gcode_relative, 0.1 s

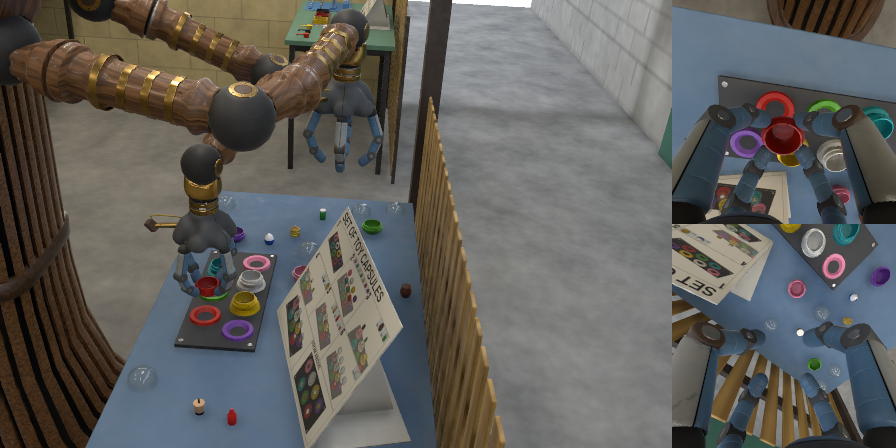R 678 9 328, 0 0 -100, 9 100 0, 70, tips 0 -45 178, 45 0 179, 0 45 179, -45 0 179. L 399 -165 92, -1 1 -100, -79 61 1, 49, tips 0 33 179, 36 0 179, 0 -35 179, -34 0 179. Base. Camera 668 -1421 950, 0 87 -49, 100 2 5

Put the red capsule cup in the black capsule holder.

T1 G91 G1 X0.0 Y0.0 Z0.0 A0.0 B0.0 C0.0 S69.8
T2 G91 G1 X-1.0 Y-3.9 Z-13.5 A0.0 B0.0 C0.0 S34.2
